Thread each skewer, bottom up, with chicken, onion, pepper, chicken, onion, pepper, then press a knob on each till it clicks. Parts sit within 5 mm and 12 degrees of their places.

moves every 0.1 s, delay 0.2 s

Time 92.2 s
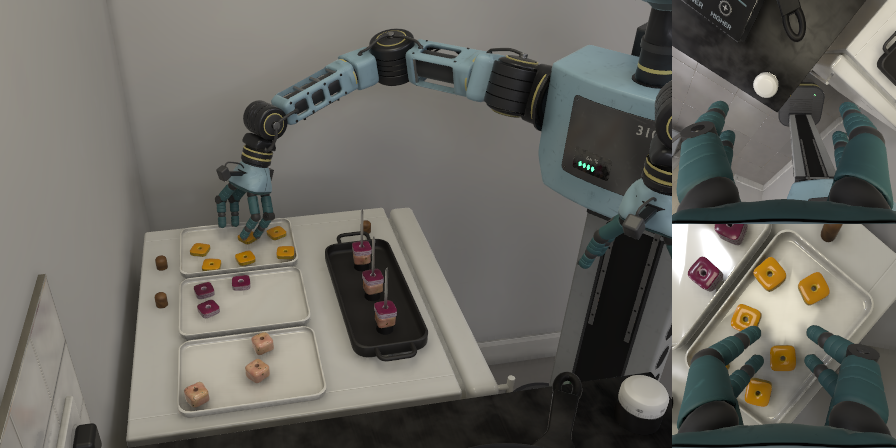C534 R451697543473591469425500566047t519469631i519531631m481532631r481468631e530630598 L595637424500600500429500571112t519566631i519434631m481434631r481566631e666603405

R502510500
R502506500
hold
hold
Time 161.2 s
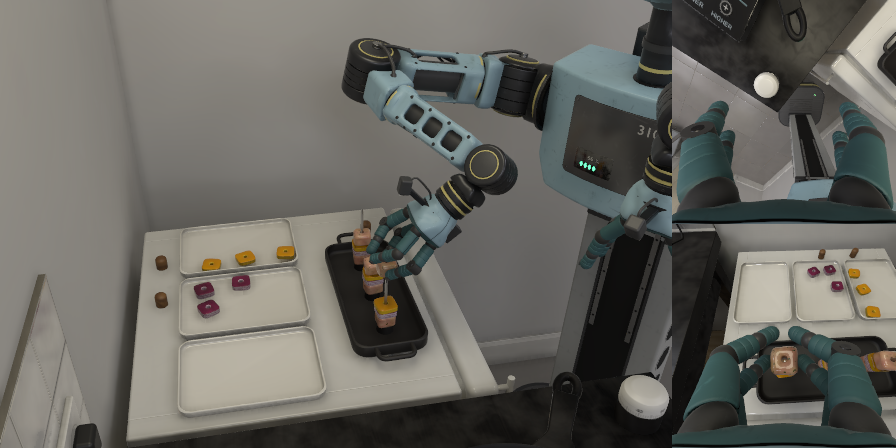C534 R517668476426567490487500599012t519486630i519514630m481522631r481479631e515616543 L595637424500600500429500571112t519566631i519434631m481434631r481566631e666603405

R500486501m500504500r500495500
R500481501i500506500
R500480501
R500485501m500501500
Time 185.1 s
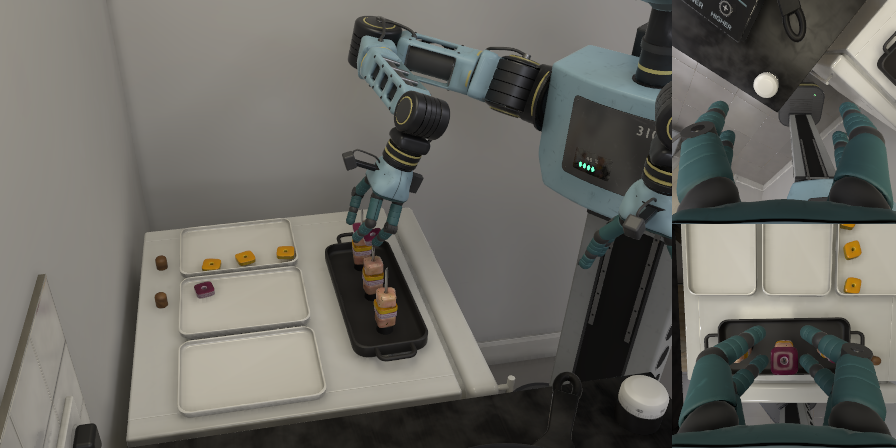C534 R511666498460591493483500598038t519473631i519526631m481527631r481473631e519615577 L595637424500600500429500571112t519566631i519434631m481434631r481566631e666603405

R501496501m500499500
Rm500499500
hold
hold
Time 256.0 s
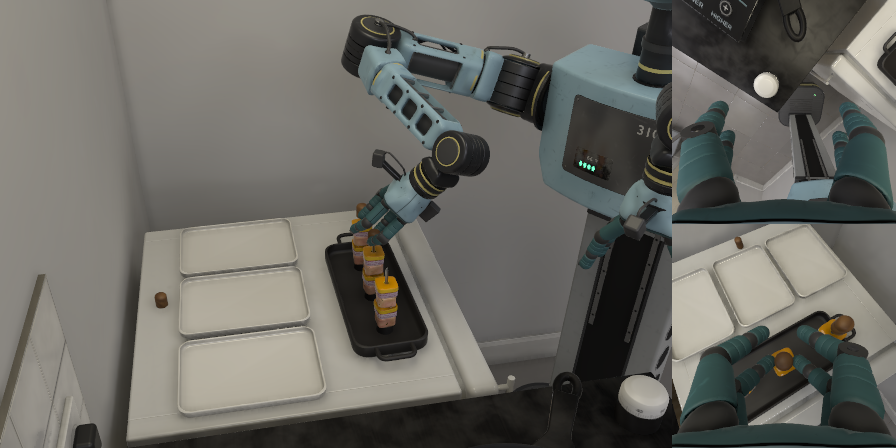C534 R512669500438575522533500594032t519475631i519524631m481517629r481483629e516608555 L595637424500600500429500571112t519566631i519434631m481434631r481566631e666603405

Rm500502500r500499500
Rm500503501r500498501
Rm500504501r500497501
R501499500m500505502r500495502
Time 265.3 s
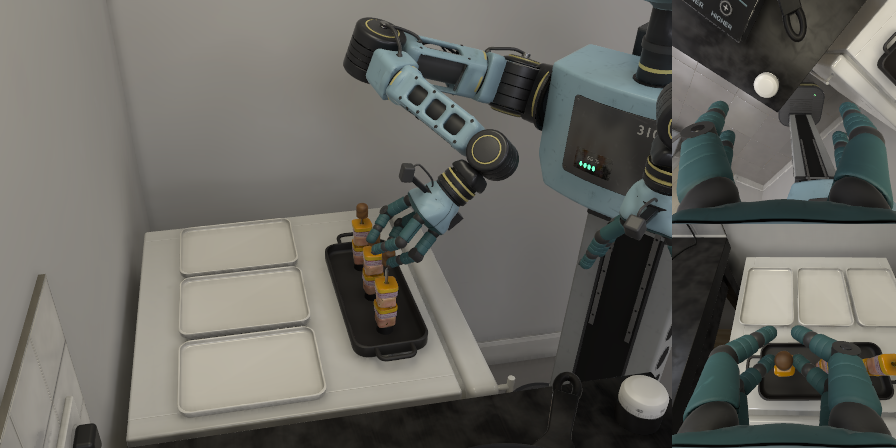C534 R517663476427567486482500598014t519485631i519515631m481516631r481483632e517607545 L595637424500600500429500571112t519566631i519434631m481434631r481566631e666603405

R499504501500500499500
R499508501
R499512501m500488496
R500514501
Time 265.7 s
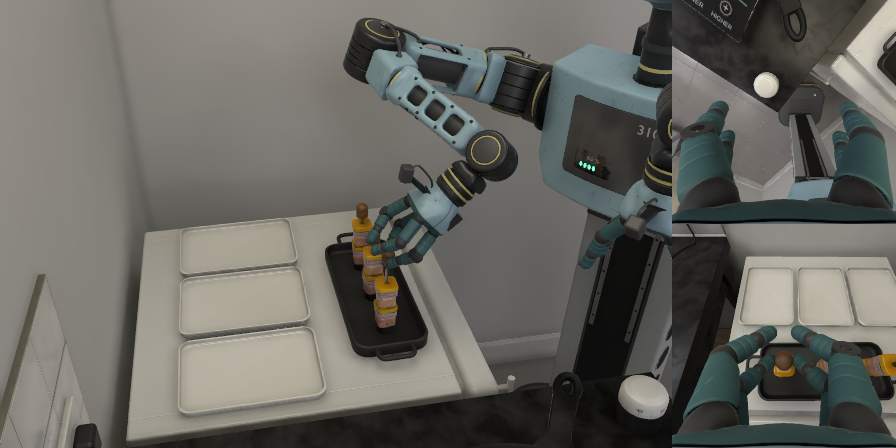C534 R517664476427567487482500598014t519485631i519515631m481516631r481483632e517608545 L595637424500600500429500571112t519566631i519434631m481434631r481566631e666603405

R501513501r500513495
R501509501
hold
Rm500487495
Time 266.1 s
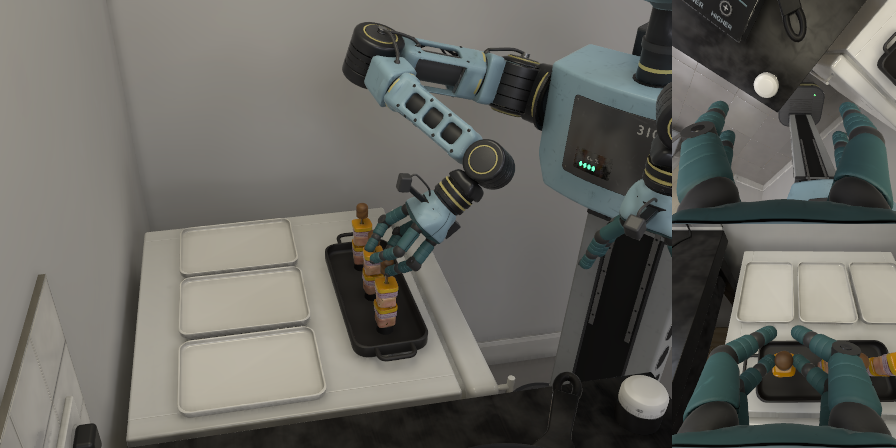C534 R517668476427567487482500598014t519485631i519515631m481516631r481484631e516609544 L595637424500600500429500571112t519566631i519434631m481434631r481566631e666603405

Rr500513495
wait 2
R501498501t500492500i500507500m500494496r500506496
R501497501t500490500i500510500m500498496r500502496
Rm500500497r500501497
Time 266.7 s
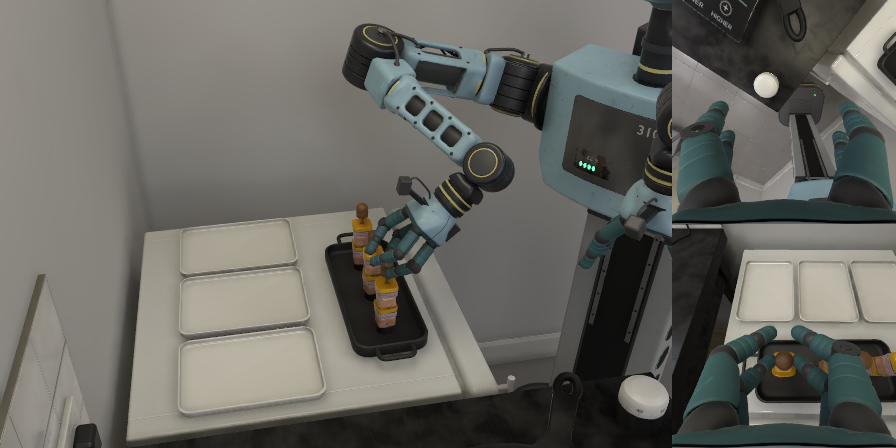C534 R517668476427567487482500598015t519485631i519515631m481516631r481484631e516610544 L595637424500600500429500571112t519566631i519434631m481434631r481566631e666603405

Rm500501498r500500498
Rm500502499r500499499
Rm500503500r500497500
Rm500504501r500496501
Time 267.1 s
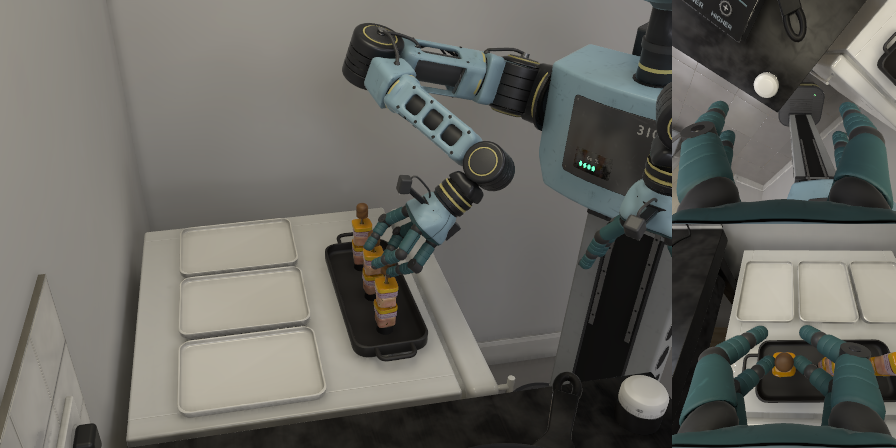C534 R517668476427567487482500598033t519475631i519525631m481518629r481482629e516609544 L595637424500600500429500571112t519566631i519434631m481434631r481566631e666603405

Rm500505502r500494502
R500498501r500495502
R500494501m500503502
R500488501
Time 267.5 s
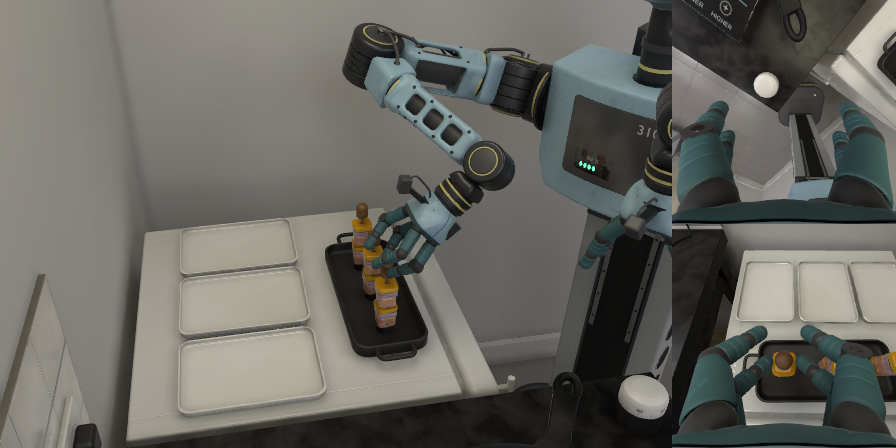C534 R517668476427567487482500598034t519475631i519525631m481523630r481478630e516609545 L595637424500600500429500571112t519566631i519434631m481434631r481566631e666603405

R501484500
R501482498
R503486491
R504492484
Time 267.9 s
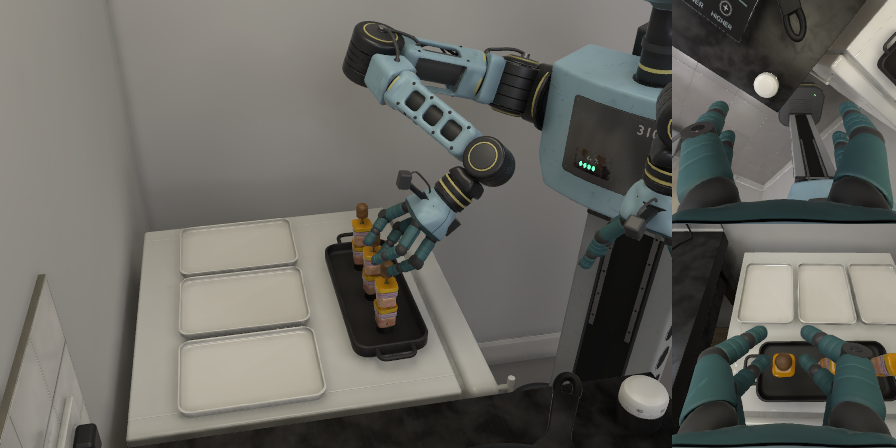C534 R517665476427567486482500598034t519475631i519525631m481525631r481476631e517608545 L595637424500600500429500571112t519566631i519434631m481434631r481566631e666603405

R504498483
R504502486
R502505492
R501507496
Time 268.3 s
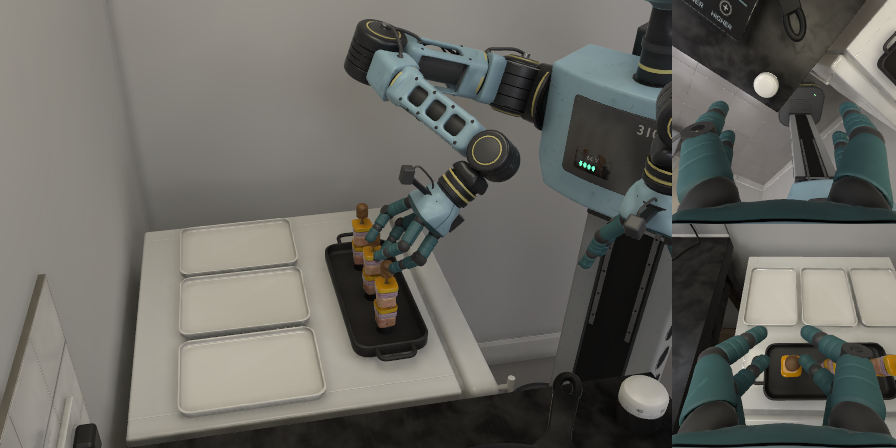C534 R518662472427567487482500598034t519475631i519525631m481525631r481476631e518607541 L595637424500600500429500571112t519566631i519434631m481434631r481566631e666603405

R500508499
R500509500
R500509501
R500510501
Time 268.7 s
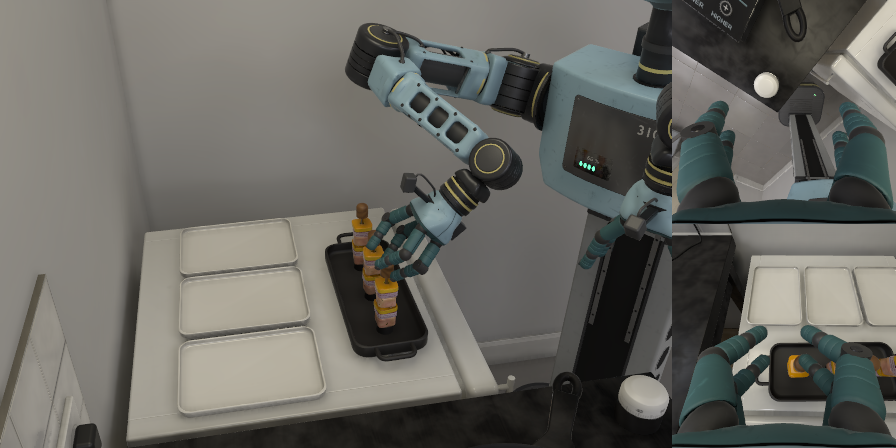C534 R518664470427567487482500598034t519475631i519525631m481526631r481476631e518608539 L595637424500600500429500571112t519566631i519434631m481434631r481566631e666603405

R500510500
Rm500498500
hold
hold
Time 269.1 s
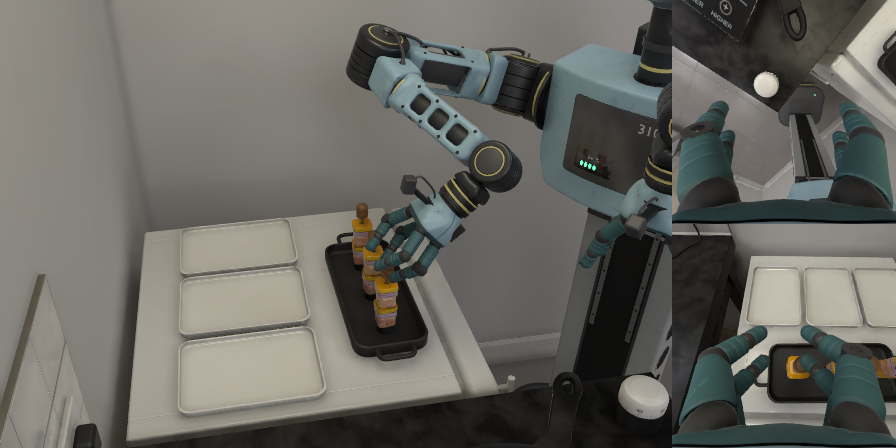C534 R518664470426566487482499598034t519475631i519525631m481526631r481476631e518608539 L595637424500600500429500571112t519566631i519434631m481434631r481566631e666603405

R500501501t500489500i500510500m500509501r500489500e501496502
R500492501m500511501e501494505
R501480501m500512501
R503466502m500510501
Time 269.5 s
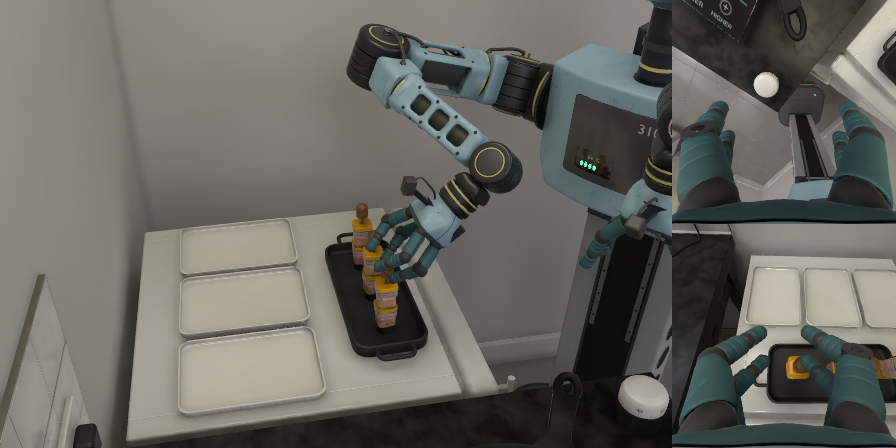C534 R518664470427567487481498598043t519470631i519529631m481528630r481471631e518607539 L595637424500600500429500571112t519566631i519434631m481434631r481566631e666603405

R517456505i500502500m500502500
R530455508m500498500e513468498
R536464508e518463494
R533475507e519464493
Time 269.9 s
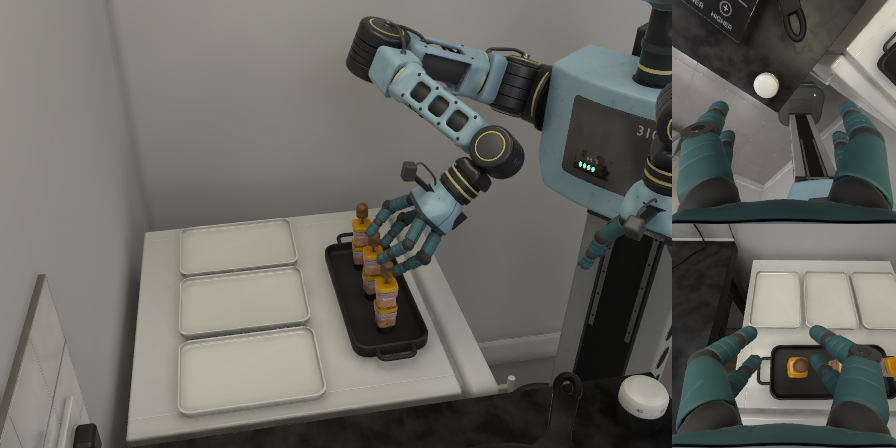C534 R520655470427567486482500598054t519465631i519535631m481538631r481465631e520602541 L595637424500600500429500571112t519566631i519434631m481434631r481566631e666603405

R523487506e515475494
hold
hold
hold
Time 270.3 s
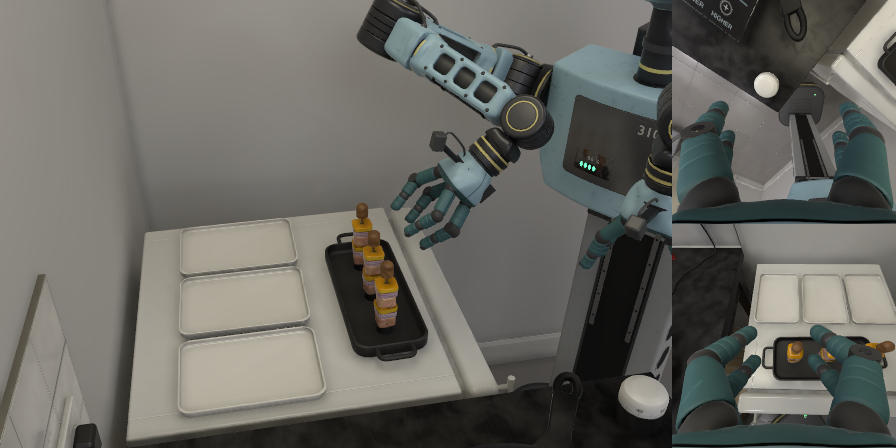C534 R529647472427567486481500598055t519464631i519535631m481536631r481465631e524593539 L595637423500600500429500571112t519566631i519434631m481434631r481566631e666603405

R501500501
hold
hold
hold
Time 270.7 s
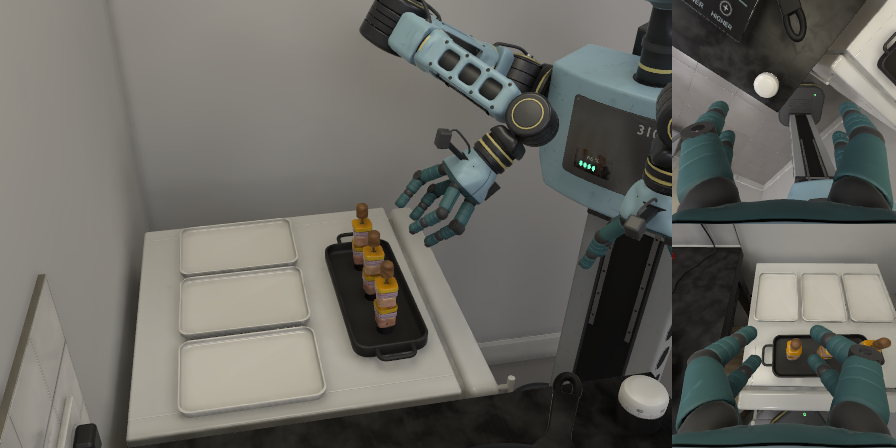C534 R530647472427567487482500598055t519464631i519535631m481536631r481465631e525592539 L595637424500600500429500571112t519566631i519434631m481434631r481566631e666603405

hold
hold
hold
hold
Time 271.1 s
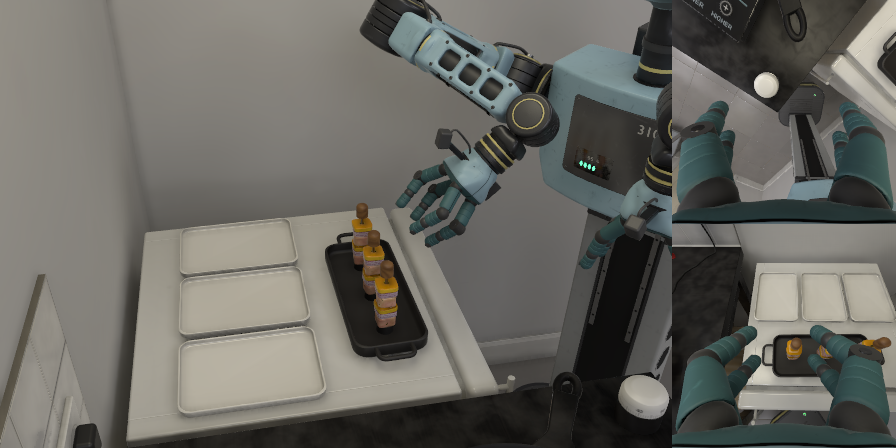C534 R530647472427567487482500598055t519464631i519535631m481536631r481465631e525592539 L595637424500600500429500571112t519566631i519434631m481434631r481566631e666603405

hold
hold
hold
hold
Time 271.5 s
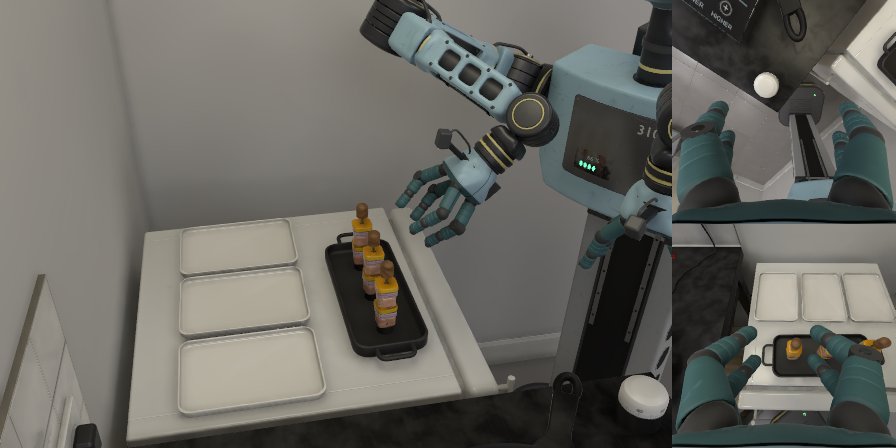C534 R530647472427567487482500598055t519464631i519535631m481536631r481465631e525592539 L595637424500600500429500571112t519566631i519434631m481434631r481566631e666603405

done
